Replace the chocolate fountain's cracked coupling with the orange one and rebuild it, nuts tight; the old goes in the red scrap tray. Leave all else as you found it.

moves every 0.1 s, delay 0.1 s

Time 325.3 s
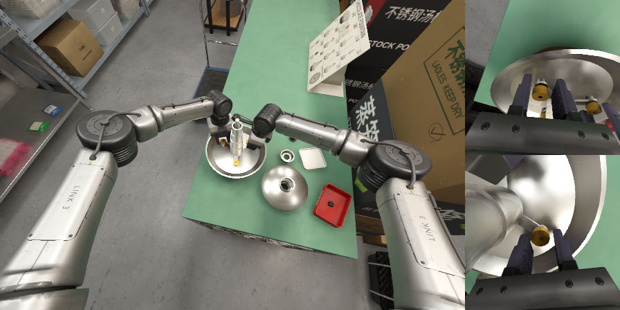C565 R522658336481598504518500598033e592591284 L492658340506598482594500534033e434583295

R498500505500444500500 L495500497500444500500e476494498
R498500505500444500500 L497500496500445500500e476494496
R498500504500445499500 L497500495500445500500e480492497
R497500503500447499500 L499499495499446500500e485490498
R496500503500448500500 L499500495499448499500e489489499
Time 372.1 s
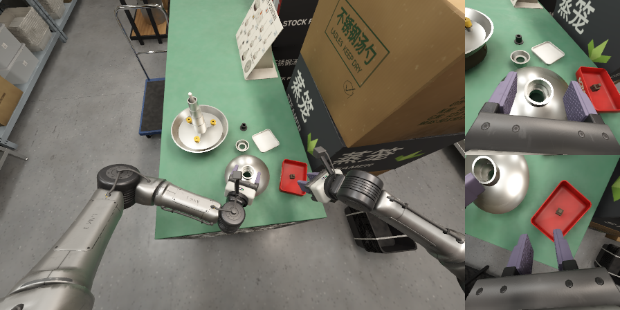C565 R563639290472588538580500560033e641607224 L516648302531533589595500468072e424619278

L500500501
L500501502
L502506505
L504512509
L505515511
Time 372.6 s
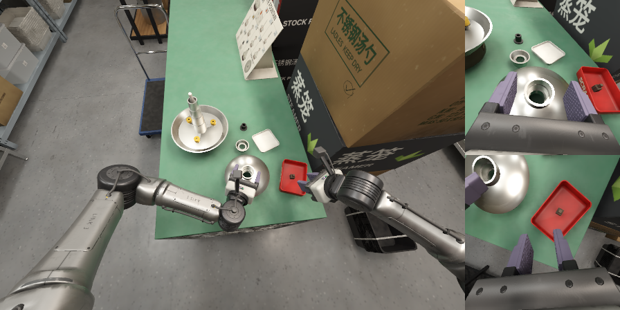C565 R563639290472588538580500560033e642607224 L517650303531533589595500468072e424619278

L504515511
L503513509
L502511506
L501506503
hold
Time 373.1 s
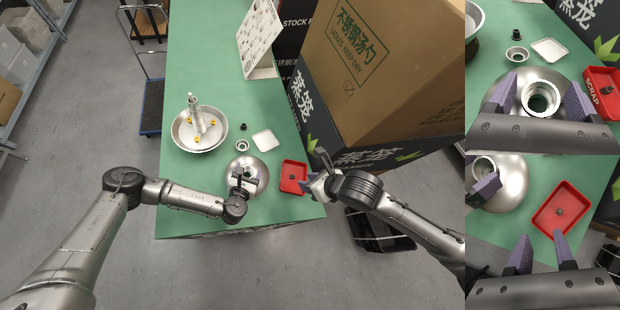C565 R563639290472588538580500560033e641607224 L519657308531533589595500468072e426621277

hold
L500500501500500501460
L500500500500500501460
L500500500500500500460
hold
L500500500500500500460
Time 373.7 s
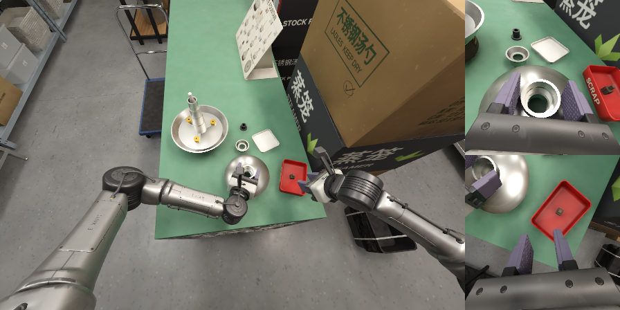C565 R563639290472588538580500560033e641607224 L518657308531533589595500467058e426621277

L500500500501500500460
L500498500501500500490
L500487500500500500490
L500472500500500500490
L500454501e498480513
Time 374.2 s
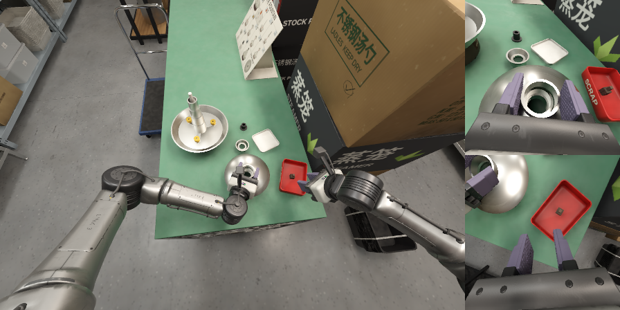C565 R563639290472588538580500560033e641607224 L518654308531532589595500468055e426620278

L499442503e497473517
L493435509e490467517
L484436516e482463515
L475440525
L470445531
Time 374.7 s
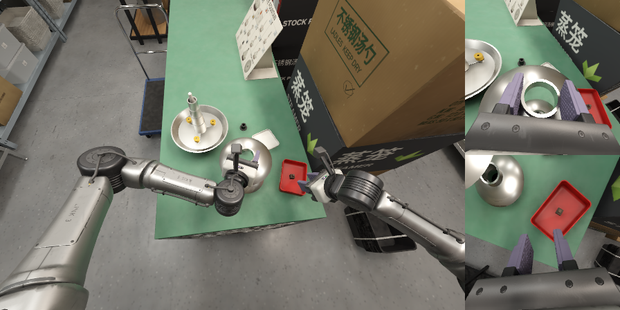C565 R563639290472588538580500560033e641607224 L514623313531533589595501467055e421606285

L467447534
L467449534
L466456535
L465464535
L464475536
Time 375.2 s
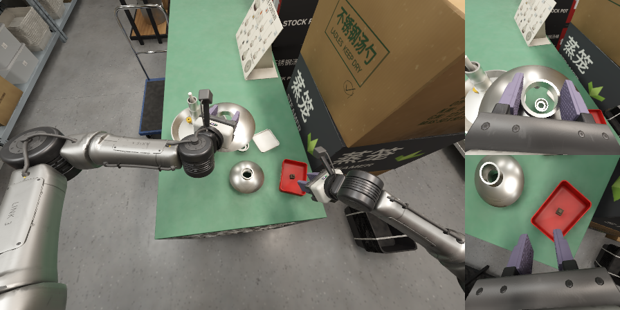C565 R563639290472588538580500560033e642607224 L496598330531532589595500467055e402585285

L464485535
L466494534
L467499533500499500500
L467501533
L468501531
